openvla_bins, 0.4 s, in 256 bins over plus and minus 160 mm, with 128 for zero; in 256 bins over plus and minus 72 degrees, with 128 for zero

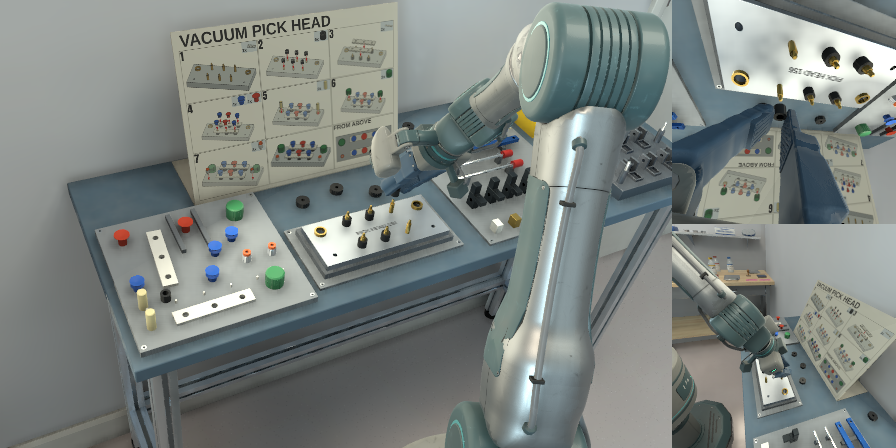R 95 -68 1201, -47 37 80, -84 8 -53, 14. Camera 824, 11 -73 -67

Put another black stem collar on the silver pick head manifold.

128 129 129 128 128 128 30
